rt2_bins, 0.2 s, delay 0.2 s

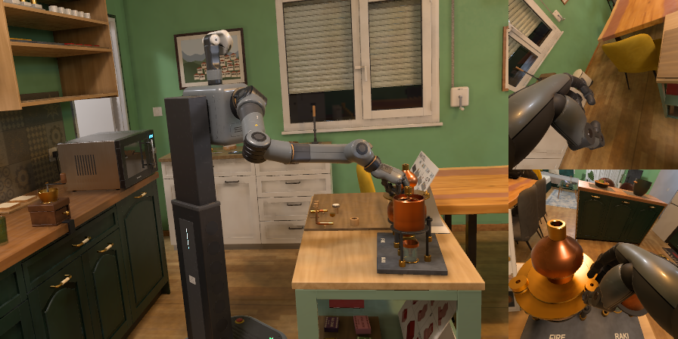R 278 -720 1007, 40 11 -91, 26 -97 0, 24, tips 17 27 123, 25 67 124, 6 67 124, -13 41 58. L 521 351 1168, 0 0 -100, -100 9 0, 17, tips 17 -23 108, 26 -69 109, 6 -44 75, -13 -40 67. Base. Camera -1165 -1654 1464, 63 75 -20, 75 -65 -8

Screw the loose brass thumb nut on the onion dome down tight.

0 127 128 126 128 128 171 186 128 128 128 128 128 128 128 128 128 128 128 128 128 128 128 128 128 128 210 128 128 128 128 128 128 128 128 128 128 128 128 128 128 128
